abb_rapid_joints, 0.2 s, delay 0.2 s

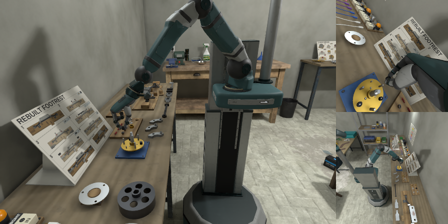R joints 66 33 108 2 0, 311 -526 135, 0 0 -100, 41 -91 0, 0, tips 15 37 124, 16 58 125, 7 44 63. Torso joints 699. Base. Camera 1036 -248 508, -92 -10 -39, -9 100 -4
MoveAbsJ [66.1,33.1,108.1,1.6,-0.1], vmax, fine, tool0;
g_MoveTo 0.0;
Set_thumb [15.4,36.5,124.1];
Set_index [15.8,57.8,125.3];
Set_middle [6.8,44.3,63.0];
Set_torso [698.7];
Set_base [0.0,0.0,0.0];

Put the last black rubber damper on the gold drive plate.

MoveAbsJ [66.0,33.1,108.2,1.5,0.0], vmax, fine, tool0;
Set_thumb [16.4,44.5,122.0];
Set_index [17.1,49.7,122.7];
Set_middle [6.7,44.3,62.8];
Set_base [15.4,0.0,-0.3];
